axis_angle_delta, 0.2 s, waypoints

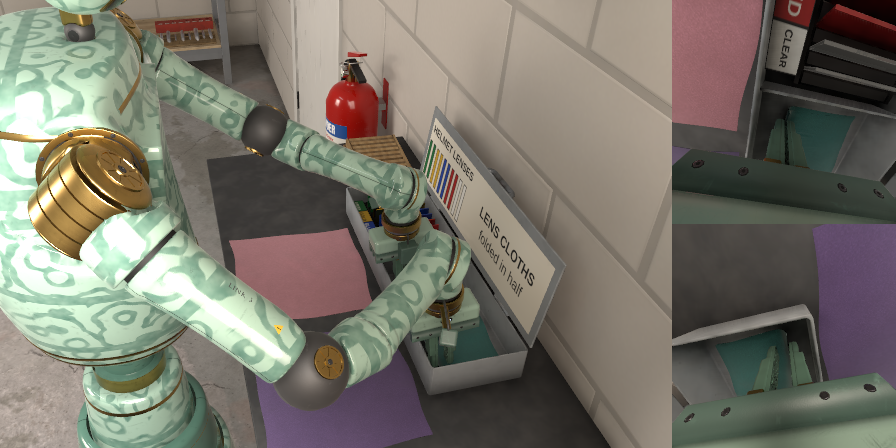R 511 -191 29, 10 -1 -100, -100 1 -10, 16. L 512 6 29, 8 0 -100, 100 0 8, 2. Base. Camera 154 -893 861, 20 78 -59, 97 -24 0

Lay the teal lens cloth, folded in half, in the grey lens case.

right position: 0.0 0.0 0.0; rotation: -0.66 -0.65 -0.36 0.1
left position: 0.0 0.0 0.0; rotation: -0.43 0.90 0.05 0.1; gripper: 1.6
base: 0.0 0.0 0.0
